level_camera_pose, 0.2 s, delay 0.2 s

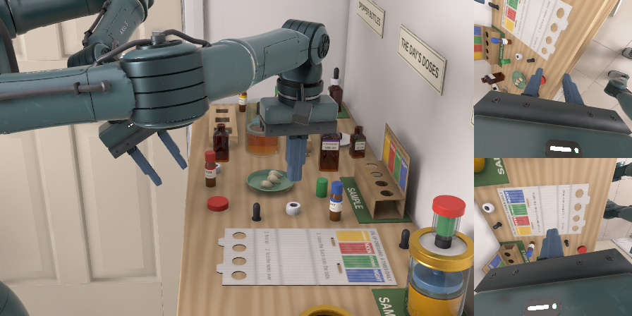R 89 429 877, -2 100 1, -98 -2 -18, 0. L -117 447 926, 50 86 6, -84 50 -23, 40. Base. Camera 589, 0 42 91, 100 0 0
R522607469498600501402498482000 L471612481550586506416550477040 B500500500

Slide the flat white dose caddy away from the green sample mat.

R525629471490599501400490500000 L467631472565576499424565500040
